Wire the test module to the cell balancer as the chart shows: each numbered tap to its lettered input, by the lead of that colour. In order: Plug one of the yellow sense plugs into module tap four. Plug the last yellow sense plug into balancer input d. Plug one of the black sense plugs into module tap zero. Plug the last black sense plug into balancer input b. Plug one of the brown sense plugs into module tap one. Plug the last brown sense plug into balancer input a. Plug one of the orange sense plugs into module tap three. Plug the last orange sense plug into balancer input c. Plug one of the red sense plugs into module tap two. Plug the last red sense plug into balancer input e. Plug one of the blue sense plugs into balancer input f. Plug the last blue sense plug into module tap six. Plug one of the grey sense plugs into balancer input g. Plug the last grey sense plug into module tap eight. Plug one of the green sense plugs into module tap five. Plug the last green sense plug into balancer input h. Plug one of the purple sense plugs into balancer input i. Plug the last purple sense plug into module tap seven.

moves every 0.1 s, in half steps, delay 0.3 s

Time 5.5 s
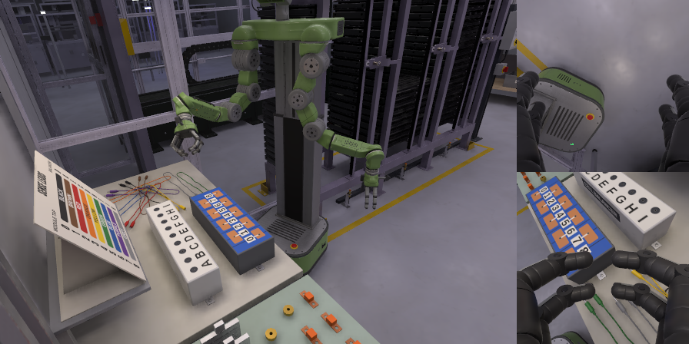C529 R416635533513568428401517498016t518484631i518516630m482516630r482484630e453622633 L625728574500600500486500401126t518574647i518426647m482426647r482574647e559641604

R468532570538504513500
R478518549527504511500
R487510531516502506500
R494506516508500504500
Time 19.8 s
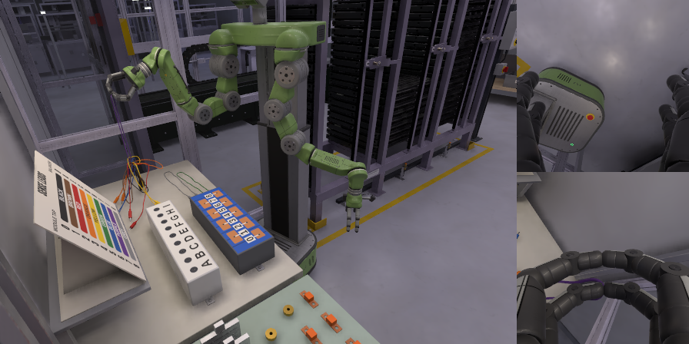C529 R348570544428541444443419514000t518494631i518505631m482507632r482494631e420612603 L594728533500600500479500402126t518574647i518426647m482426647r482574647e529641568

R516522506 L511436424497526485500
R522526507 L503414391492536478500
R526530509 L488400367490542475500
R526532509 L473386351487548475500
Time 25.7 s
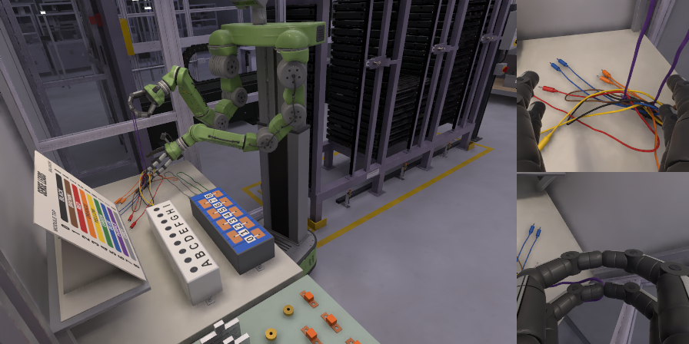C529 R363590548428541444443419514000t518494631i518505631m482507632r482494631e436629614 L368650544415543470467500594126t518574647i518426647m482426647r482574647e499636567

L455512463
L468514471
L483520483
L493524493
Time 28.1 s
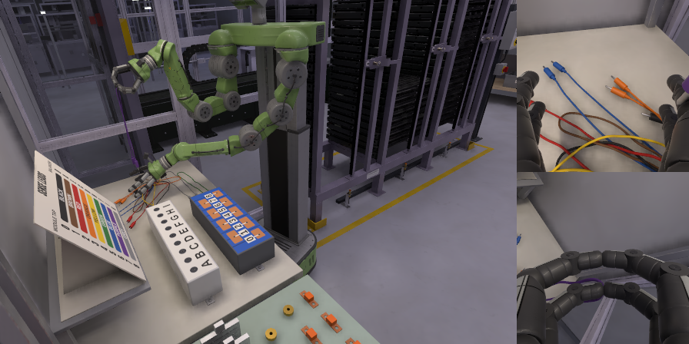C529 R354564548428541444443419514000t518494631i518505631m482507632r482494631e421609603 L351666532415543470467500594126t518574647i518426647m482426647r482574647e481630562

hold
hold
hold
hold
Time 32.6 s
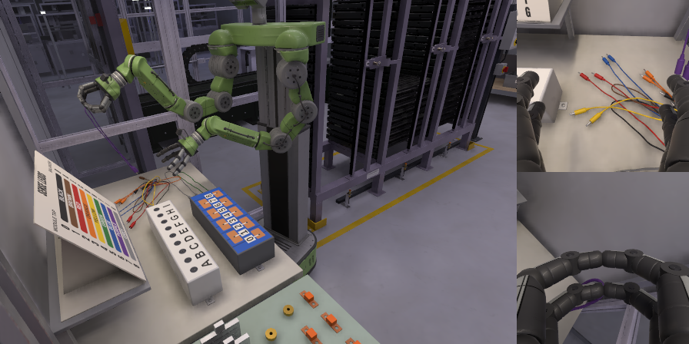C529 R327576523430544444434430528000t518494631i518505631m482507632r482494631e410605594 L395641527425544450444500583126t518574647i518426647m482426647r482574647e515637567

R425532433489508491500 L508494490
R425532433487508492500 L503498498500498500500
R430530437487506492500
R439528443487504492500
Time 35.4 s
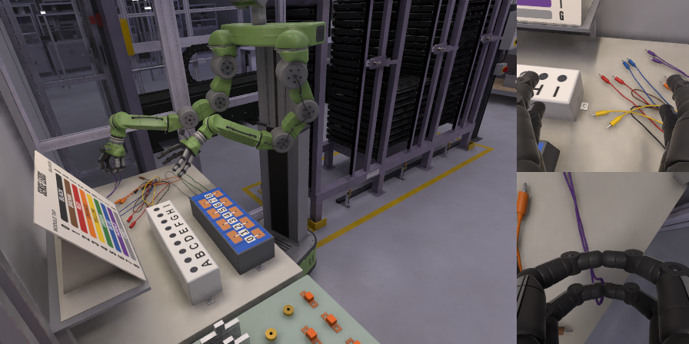C529 R310671563469593480408476531000t518494631i518505631m482506631r482494631e399616607 L400638519430544443437500578126t518574647i518426647m482426647r482574647e516637566

hold
R504500502502500499500
hold
hold
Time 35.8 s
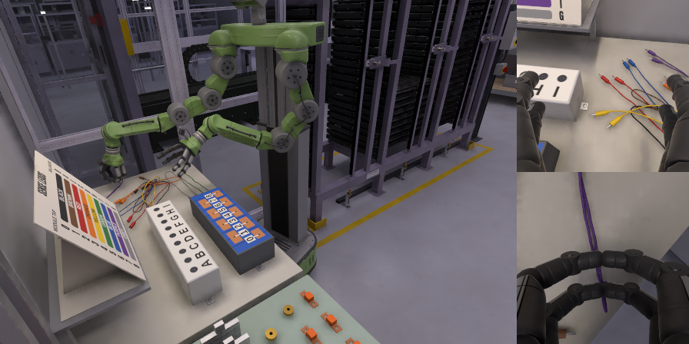C529 R311680564480597491406483529000t518494631i518505631m482506631r482494631e393611603 L400638519430544443437500578126t518574647i518426647m482426647r482574647e516637566

Rr500509494
Rt500502497i500496496m500496496r500504496
Rt500493498i500506498m500505498r500494498
Rt500487500i500513499m500512499r500488499
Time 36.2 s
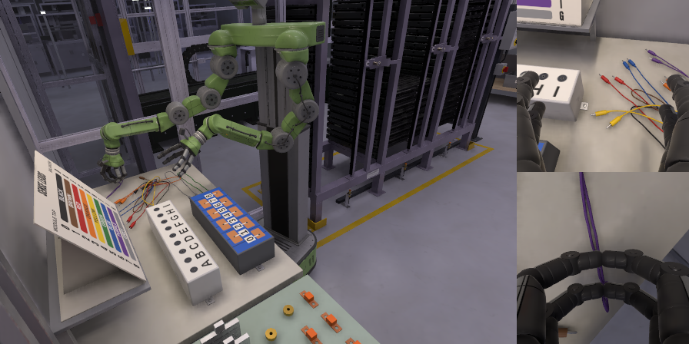C529 R311680564480598491406483529000t518494631i518505631m482506631r482494631e393611603 L400638519430544443437500578126t518574647i518426647m482426647r482574647e516637566

Rt500488502i500513501m500513501r500487501
Rt500493500i500509501r500491501
Rt500498500m500504501
Rr500499500
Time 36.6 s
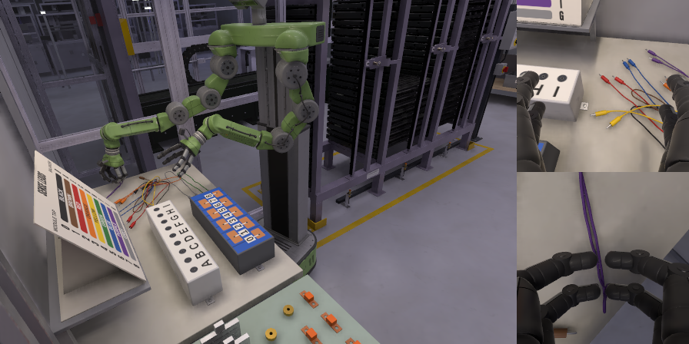C529 R311680564480598491406483529012t518485631i518513630m482513629r482487630e393611603 L400638519430544443437500578126t518574647i518426647m482426647r482574647e516637566

hold
hold
R503496501
R503486501
R503476501
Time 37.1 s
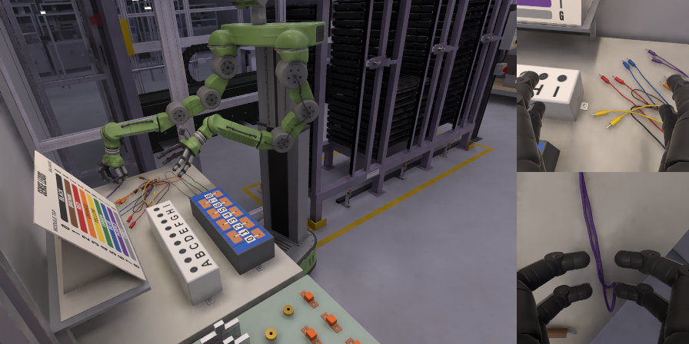C529 R311680564480598491406483529022t518481631i518519631m482519631r482481630e393611603 L400638519430544443437500578126t518574647i518426647m482426647r482574647e516637566

R503480501
hold
hold
hold
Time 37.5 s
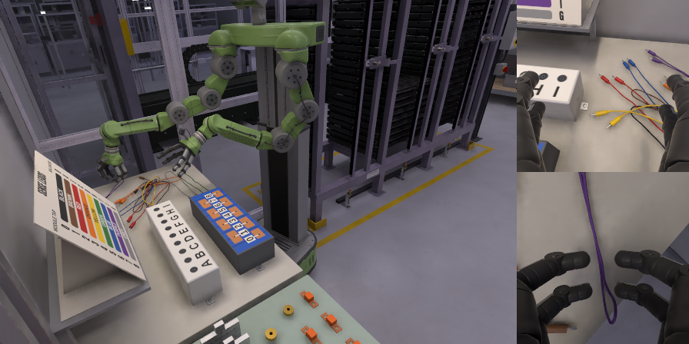C529 R311677564480597491406483529022t518481631i518519631m482519631r482481630e393610603 L400638519430544443437500578126t518574647i518426647m482426647r482574647e516637566

hold
hold
hold
R513494498499500498500t500501500i500499500m500499500r500501500
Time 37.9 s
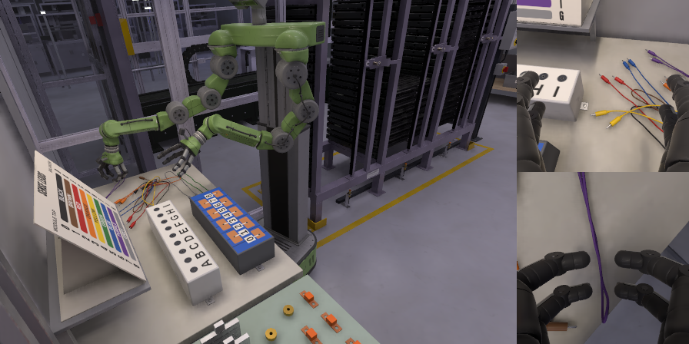C529 R311677564480597491406483529022t518481631i518519631m482519631r482481630e393610603 L400638519430544443437500578126t518574647i518426647m482426647r482574647e516637566

R528492498497498495500t500504498i500496498m500496498r500504498
R552492501495498493500t500502500i500498500m500498500r500502500e530530511 Le497498499
R574492505494498492500t500502499i500498499m500498499r500502499e547542519
R596492509495496489500t500498501i500501501m500501501r500499501e561542526 Le497506499
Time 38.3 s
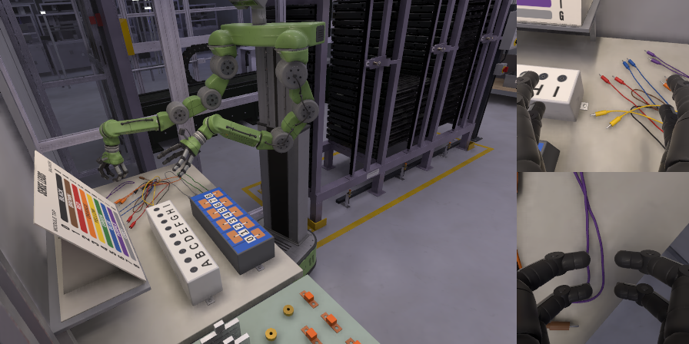C529 R313676563481598490405485529019t518482631i518518630m482518630r482482630e395611604 L400638519430544443437500578126t518574647i518426647m482426647r482574647e516637566

R607492514494496487500t500499501m500500501r500500501e569538530 L506498501
R612496518494496487500
R609496517495496489500
R600500518495496489500t500500499
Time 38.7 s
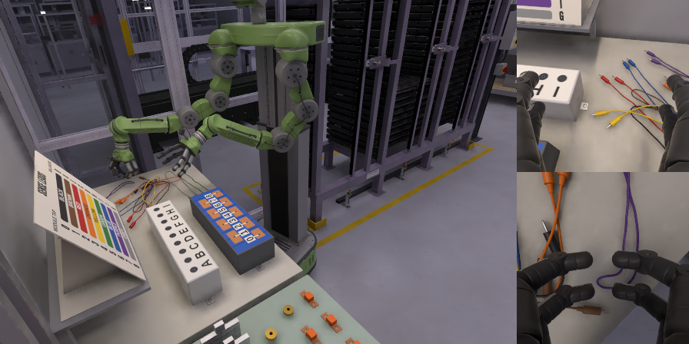C529 R331675565488598485404492528018t518483631i518517630m482517630r482483630e408620609 L400638519430544443437500578126t518574647i518426647m482426647r482574647e516637566

R585498517
R559500515498500494500
R537500511
R516500506
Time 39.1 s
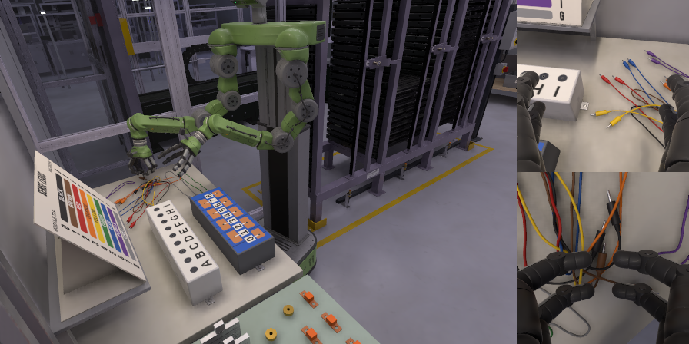C529 R349674568493598481403498526019t518483631i518517630m482517631r482483631e420625615 L400638519430544443437500578126t518574647i518426647m482426647r482574647e516637566

hold
R503498501
hold
R503500501
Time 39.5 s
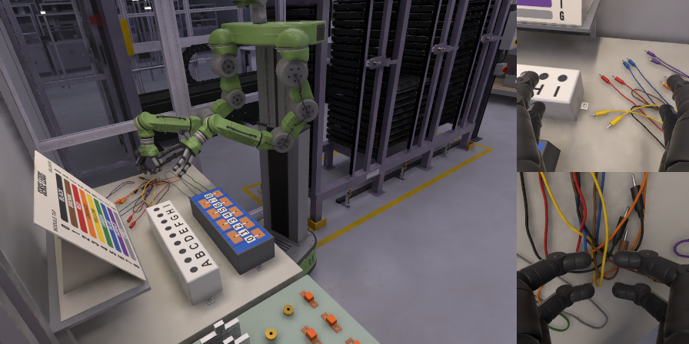C529 R356675570495598481403500526019t518483630i518517630m482517631r482483631e426627618 L400638519430544443437500578126t518574647i518426647m482426647r482574647e516637566

R502508496498504501500
R500520493495510503500
R500532490492512503500
R500538493494510502500
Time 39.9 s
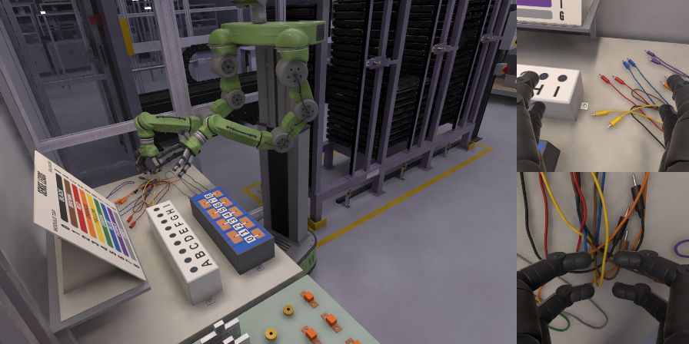C529 R356675570495598481403500526019t518483630i518517630m482517631r482483631e426626618 L400638519430544443437500578126t518574647i518426647m482426647r482574647e516637566

R502530496497506502500
R502518499
R503508501
hold
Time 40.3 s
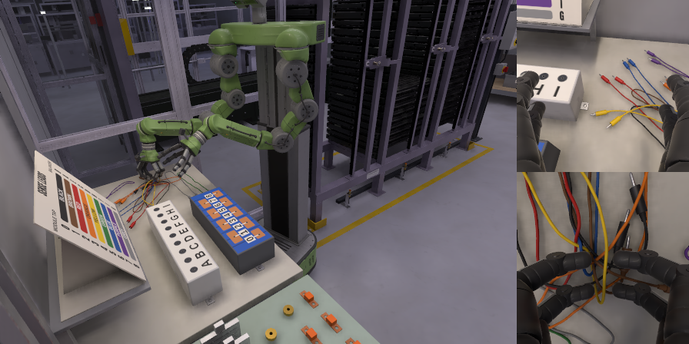C529 R355682568492597477406500533019t518483630i518517630m482517631r482483631e428629619 L400638519430544443437500578126t518574647i518426647m482426647r482574647e516637566

R503498501
Rt500503500i500497500m500497500r500503500
Rt500505500i500495500m500495500r500505500
Rm500494500r500505500
Rt500504501i500495500m500494500r500505500
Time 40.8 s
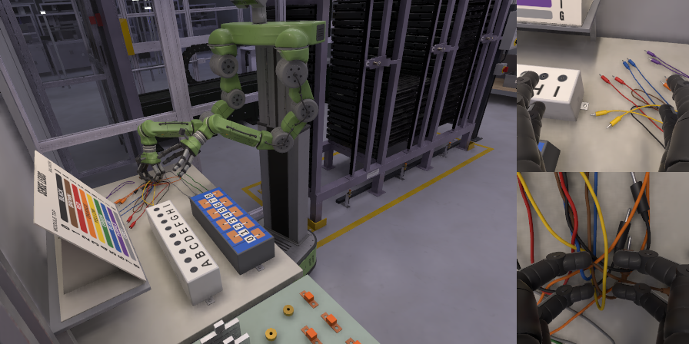C529 R355684568492597477406500534019t518483630i518517631m482517631r482483631e428630619 L400638519430544443437500578126t518574647i518426647m482426647r482574647e516637566

Ri500495500m500494500r500505500
Rt500503500i500495500m500494500r500505500
Rt500504500i500495500m500494500r500505500
Rt500504499i500495500m500494499r500506499
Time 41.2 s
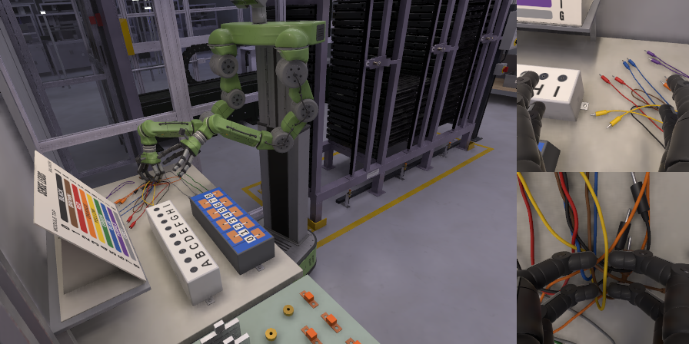C529 R355684568491597477406500534009t518488630i518512631m482511631r482488631e428630619 L400638519430544443437500578126t518574647i518426647m482426647r482574647e516637566

Rt500504500i500495500m500493499r500506499
Rt500504500i500495500m500497499r500502499
Rt500505500i500494499m500498498r500502498
Rt500506499
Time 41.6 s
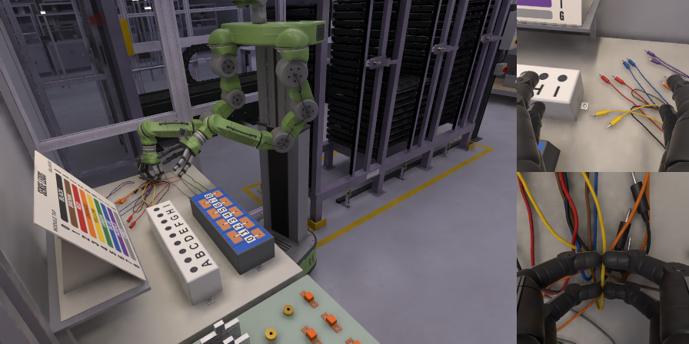C529 R355684568491597477406500534000t518492631i518507631m482507632r482492632e428630619 L400638519430544443437500578126t518574647i518426647m482426647r482574647e516637566

Rt500506498
Rt500503497i500494496m500494497r500505497
Rt500505495i500491494m500490495r500509495
Rt500506494i500489492m500489493r500510494
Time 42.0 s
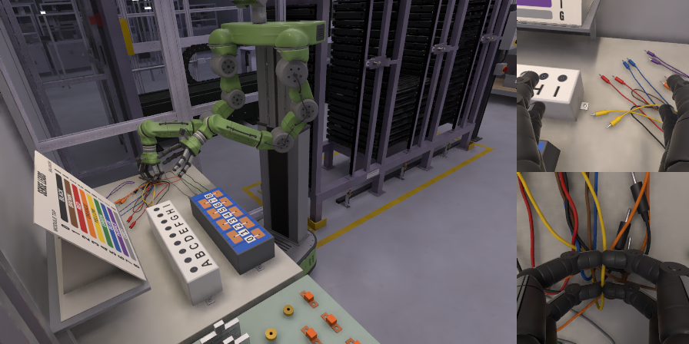C529 R355684568492597477406500534000t518494633i518506633m482507632r482491632e428630619 L400638519430544443437500578126t518574647i518426647m482426647r482574647e516637566

R503496501t500507495i500488493m500489494r500511494
R503488501m500489493
R503476501
R503462501
R504446499
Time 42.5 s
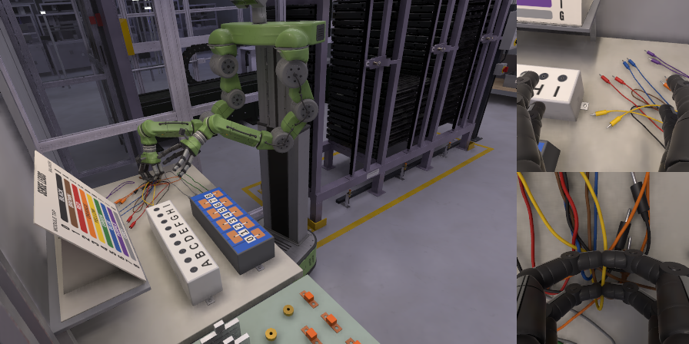C529 R355683568492597477406500534000t518494631i518505632m482505632r482492632e428630619 L400638519430544443437500578126t518574647i518426647m482426647r482574647e516637566

R503428498499500503500
R502414496499500506500
R501404494496500508500e494478495
R501398494494500509500e494480495
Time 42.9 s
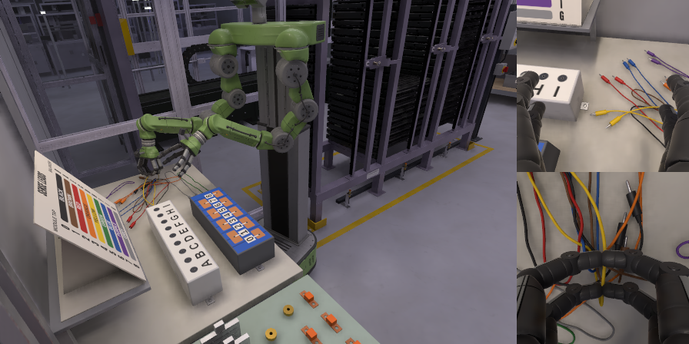C529 R356672568490597477406499534000t518494631i518505632m482506632r482492631e428627619 L400638519430544443437500578126t518574647i518426647m482426647r482574647e516637566

R501396494492500513500
R500396493490502517500
R502398492489502520500
R502396492488502521500
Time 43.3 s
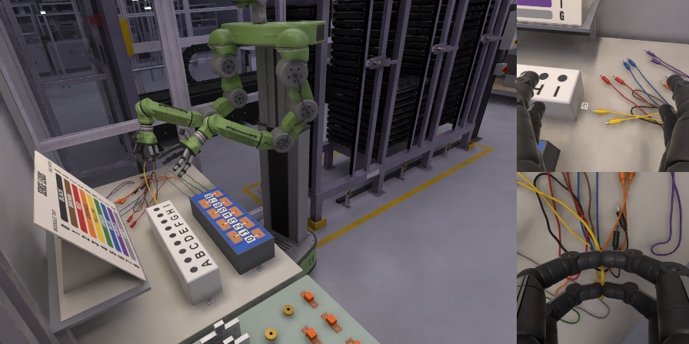C529 R355652566483595473406493534000t518494631i518505632m482506632r482492631e428622618 L400638519430544443437500578126t518574647i518426647m482426647r482574647e516637566

R503398491487502524500
R502398489485502527500
R503398486483502529500
R503398486482504530500e501502494 Le500498500
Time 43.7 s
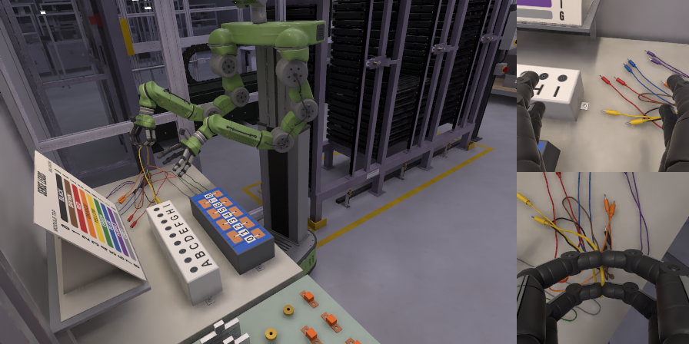C529 R355631564468588465409482537000t518494631i518505632m482506632r482492632e430618619 L400638519430544443437500578126t518574647i518426647m482426647r482574647e516637566

R503398486481504532500
R501400484481502535500
R502398482481502535500
R502402482481502532500e500500493 Le497508499
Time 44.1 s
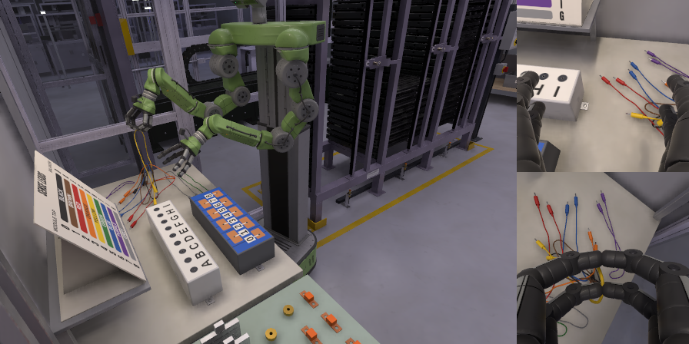C529 R354612562452576457414469541000t518494631i518505632m482506632r482492632e431618618 L400638519430544443437500578126t518574647i518426647m482426647r482574647e516637566

R502408482483504531500
R503420483485504527500
R503432486486502522500
R502450489490500514500
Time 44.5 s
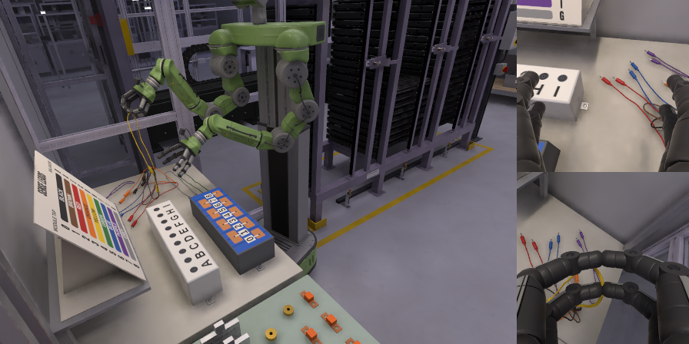C529 R353589557433554449425455549000t518494631i518505632m482506632r482492632e431618616 L400638519430544443437500578126t518574647i518426647m482426647r482574647e515638566

R502468492494500509500
R502480496497500507500
hold
hold
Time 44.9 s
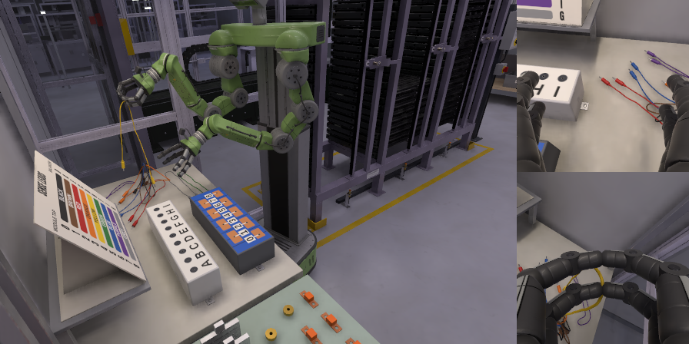C529 R353578554428543446431450552000t518494631i518505632m482506632r482492632e429617614 L400638519430544443437500578126t518574647i518426647m482426647r482574647e515637566

hold
hold
hold
hold
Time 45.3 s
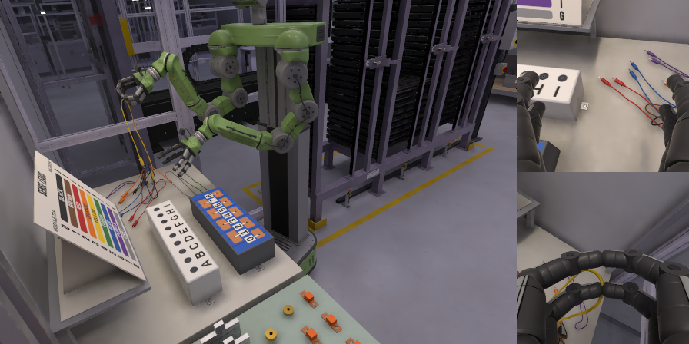C529 R353577554427541446432449553000t518494631i518505632m482506632r482492632e429617613 L400638519430544443437500578126t518574647i518426647m482426647r482574647e515637566

hold
hold
hold
hold
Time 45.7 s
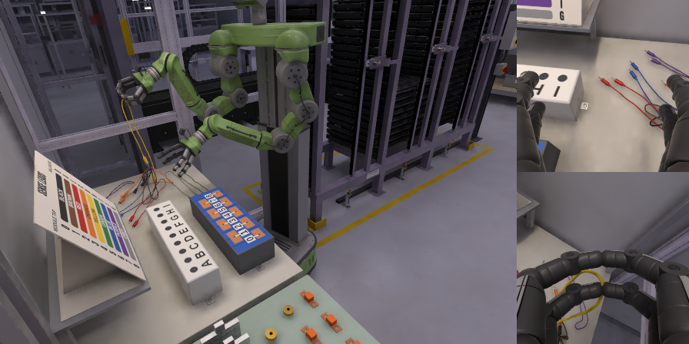C529 R353577554427541446432449553000t518494631i518505632m482506632r482492632e429617613 L400638519430544443437500578126t518574647i518426647m482426647r482574647e515637566

hold
hold
hold
hold
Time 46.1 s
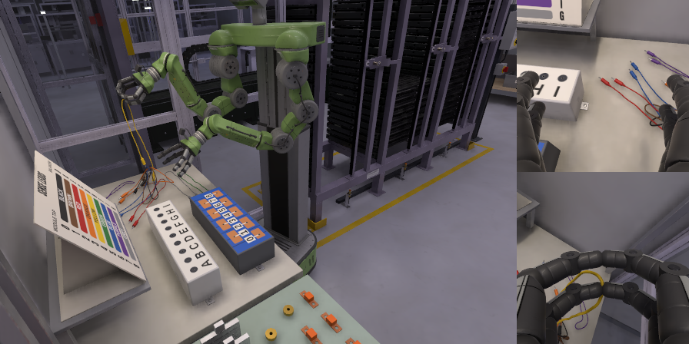C529 R353577554427541446432449553000t518494631i518505632m482506632r482492632e429617613 L400638519430544443437500578126t518574647i518426647m482426647r482574647e515637566

hold
hold
hold
hold
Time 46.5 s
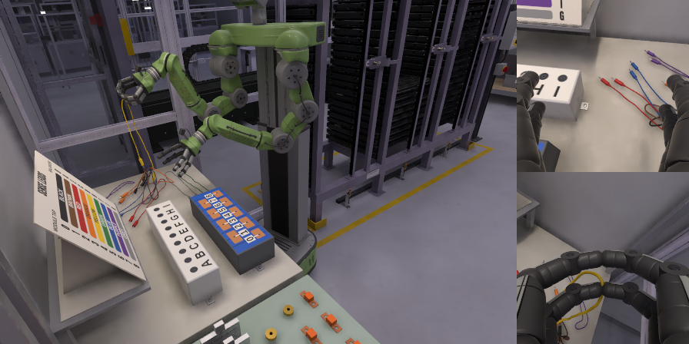C529 R353577554427541446432449553000t518494631i518505632m482506632r482492632e429617613 L400638519430544443437500578126t518574647i518426647m482426647r482574647e515637566

hold
hold
hold
hold
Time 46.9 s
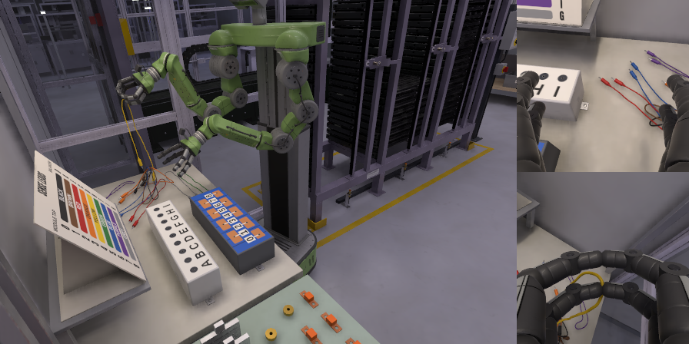C529 R353577554427541446432449553000t518494631i518505632m482506632r482492632e429617613 L400638519430544443437500578126t518574647i518426647m482426647r482574647e515637566

hold
hold
hold
hold
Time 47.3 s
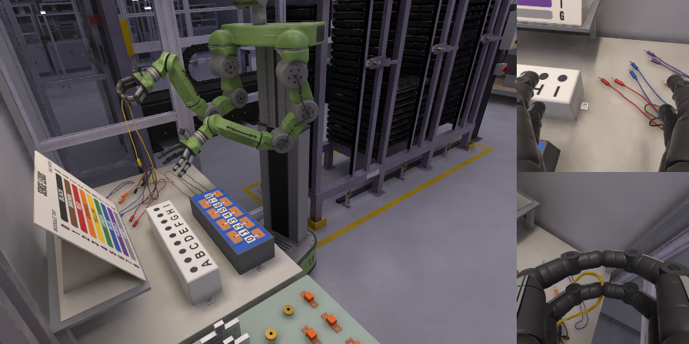C529 R353577554427541446432449553000t518494631i518505632m482506632r482492632e429617613 L400638519430544443437500578126t518574647i518426647m482426647r482574647e515637566

hold
hold
hold
hold
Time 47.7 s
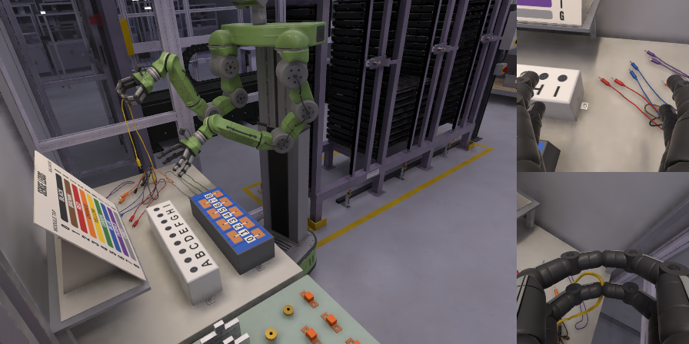C529 R353577554427541446432449553000t518494631i518505632m482506632r482492632e429617613 L400638519430544443437500578126t518574647i518426647m482426647r482574647e515637566

hold
hold
hold
hold
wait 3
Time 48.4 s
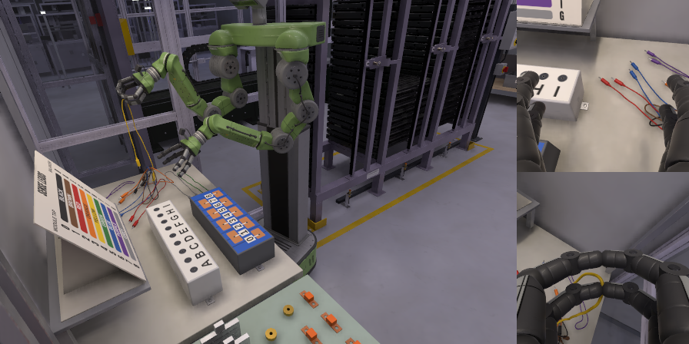C529 R353577554427541446432449553000t518494631i518505632m482506632r482492632e429617613 L400638519430544443437500578126t518574647i518426647m482426647r482574647e515637566

hold
hold
hold
hold
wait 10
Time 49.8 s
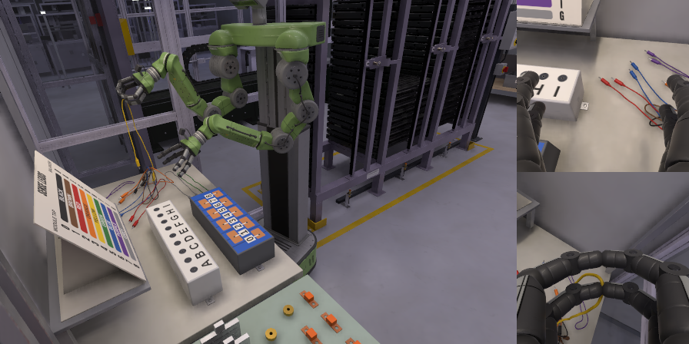C529 R353577554427541446432449553000t518494631i518505632m482506632r482492632e429617613 L400638519430544443437500578126t518574647i518426647m482426647r482574647e515637566

hold
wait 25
R503498498
R505498494 B500500498
R508498490500498500500 B500500495
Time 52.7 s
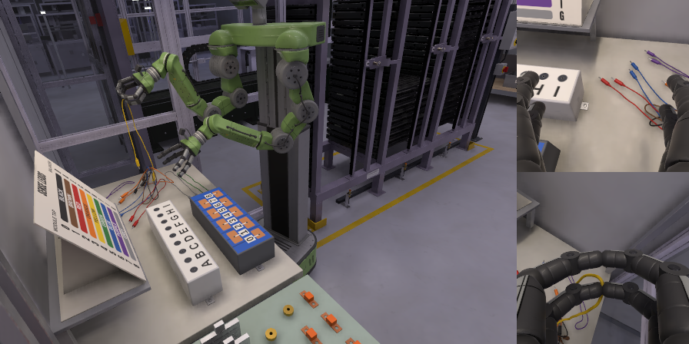C529 R353577554427541446432449553000t518494631i518505632m482506632r482492632e429617613 L400638519430544443437500578126t518574647i518426647m482426647r482574647e515637566

R510498486 B500500492
R512498482500496500500 B500500490
R513498476500494500500 B500500488
R515498473498494501500 B500500486
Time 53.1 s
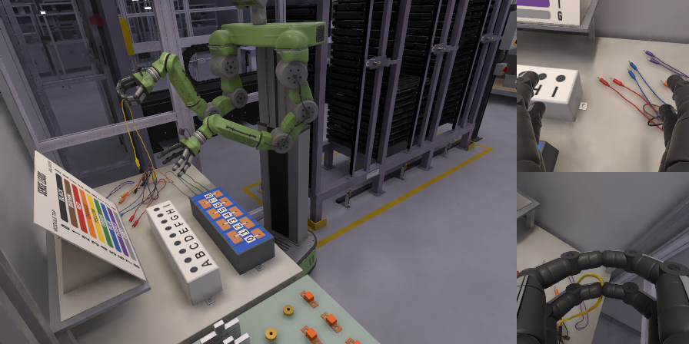C529 R353577554427541446432449553000t518494631i518505632m482506632r482492632e429617613 L399638520430544444438500578126t518574647i518426647m482426647r482574647e515637566

R517498469498494501500 B500500484
R521498464500492500500 B500500482
R522498461500492500500 B500500480
R522498458500490500500 B500500479
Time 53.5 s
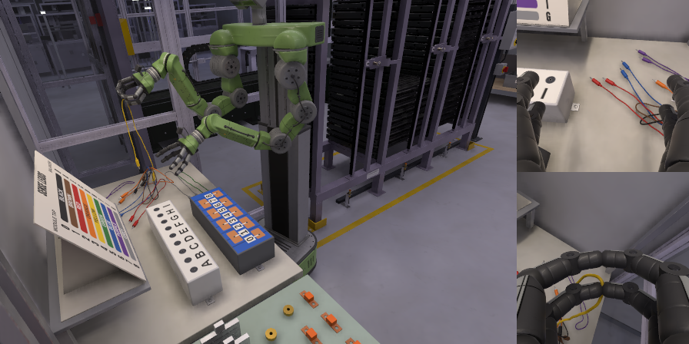C529 R353577554427541446432449553000t518494631i518505632m482506632r482492632e430617614 L395638525427544447441500581126t518574647i518426647m482426647r482574647e513637566

R523498455500490500500 B500500478
R523498452500490500500 B500500477
R525498451500490500500 B500500476
R525496451498490501500 B500500475
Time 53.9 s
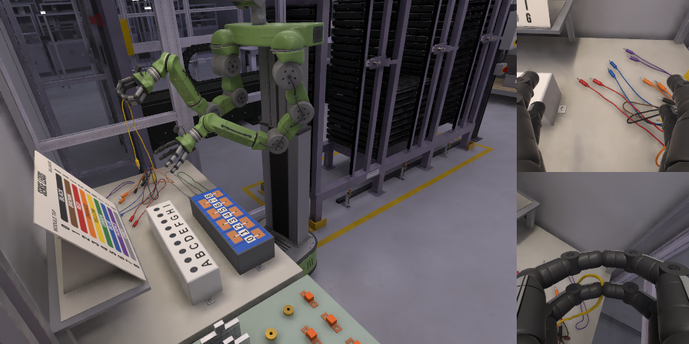C529 R353577554427541446432449553000t518494631i518505632m482506632r482492632e430616615 L391638530425544451445500584126t518574647i518426647m482426647r482574647e511637565

R525498451498490501500 B500500475
R525498451500490500500 B500500475
R525498451500490500500 B500500476
R524500454500490500500 B500500477
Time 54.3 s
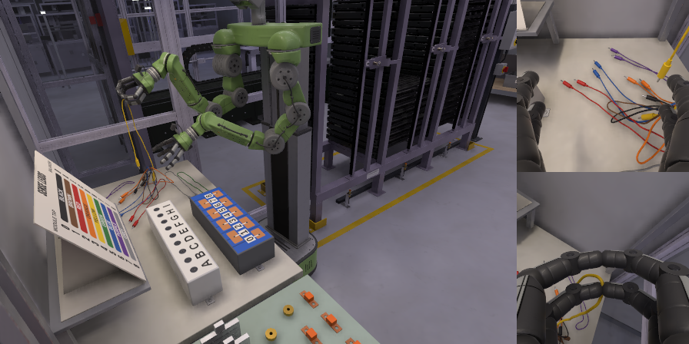C529 R353577553427541446432449553000t518494631i518505632m482506632r482492632e430615616 L385638539422544456451500587126t518574647i518426647m482426647r482574647e507637565

R523500455500490500500 B500500477
R522498458500490500500 B500500478
R522496461498490501500 B500500480
R521498464498492501500 B500500482
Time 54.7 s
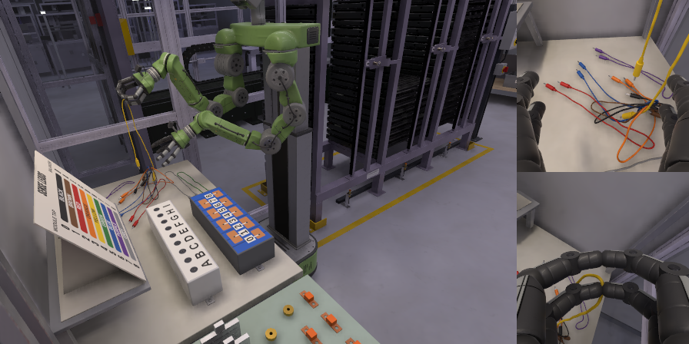C529 R353577553427541446432449553000t518494631i518505632m482506632r482492632e431614618 L380638547419544462457500590126t518574647i518426647m482426647r482574647e504637565

R518498466500492500500 B500500483
R516498470500494500500 B500500485
R515498475500494500500 B500500487
R512498479 B500500489
